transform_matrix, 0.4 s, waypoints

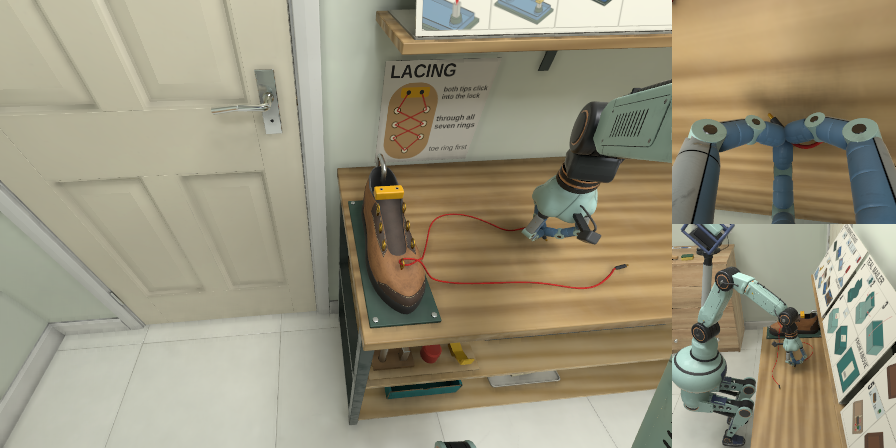R 472 -254 850, 11 -16 -98, 63 78 -6, 2, tips 0 -7 131, 8 4 133, -9 4 133. Base. Head -5 46. Camera 91 203 1305, 70 -6 -72, -8 -100 0
matrix: -0.772 0.627 0.109 0.472 0.608 0.777 -0.164 -0.254 -0.188 -0.060 -0.980 0.850; gripper: 0.002; thumb: 0.000 -0.007 0.131; index: 0.008 0.004 0.133; middle: -0.009 0.004 0.133
base: 0.000 0.000 0.000
head: -0.082 0.799

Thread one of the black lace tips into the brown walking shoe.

matrix: -0.786 0.606 0.118 0.467 0.587 0.793 -0.161 -0.239 -0.191 -0.058 -0.980 0.872; gripper: 0.000; index: 0.005 0.003 0.130; middle: -0.005 0.003 0.130
head: -0.085 0.799
